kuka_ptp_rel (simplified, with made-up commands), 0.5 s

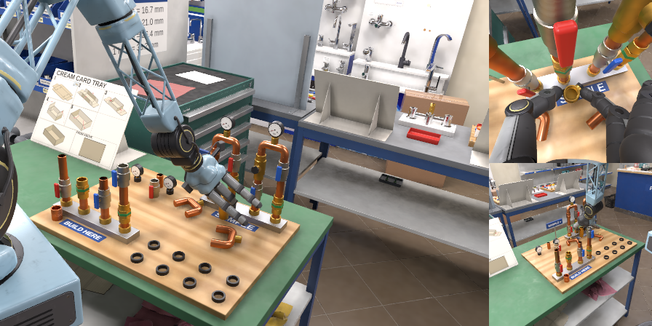R joints -46 52 -25 116 12 -19 115, 751 236 93, 65 -2 -76, -2 -100 0, 32, tips 0 -27 176, 30 124 157, 0 28 178, -30 124 158. Torso joints 593. Base. Camera -1 -558 718, 65 63 -42, 72 -69 9

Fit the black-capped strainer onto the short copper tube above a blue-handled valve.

GRIP(17.2)
SET_thumb({thumb_x 0.0, thumb_y 7.0, thumb_z -2.0})
SET_index({index_x 0.0, index_y -2.0, index_z 1.7})
SET_middle({middle_x 0.0, middle_y -11.4, middle_z -3.1})
SET_ring({ring_x 0.0, ring_y -1.7, ring_z 1.5})
